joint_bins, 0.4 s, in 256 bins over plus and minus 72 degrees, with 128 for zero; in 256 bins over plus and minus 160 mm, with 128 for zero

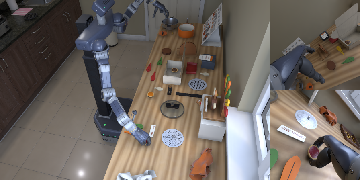R joints 64 55 -19 42 41 -68 -45, 483 -658 14, 0 0 -100, 98 -18 0, 46, tips 15 16 124, 23 77 125, 6 76 125, -10 40 61, -21 40 55. L joints 81 97 -43 98 92 -101 20, 413 373 381, 0 0 -100, -100 0 0, 96, tips 15 12 123, 24 -105 124, 6 -106 125, -10 -40 66, -22 -39 60. Torso joints 559. Base. Camera 732 -1437 1279, -24 68 -69, 96 25 -8

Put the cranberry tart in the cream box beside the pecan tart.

128 128 128 134 127 124 132 80 128 129 128 128 127 128 128 128 128 128 128 127 128 128 127 128 128 128 128 128 128 128 255 128 128 128 128 128 128 128 128 128 128 128 128 128 128 128 128 128 128 128
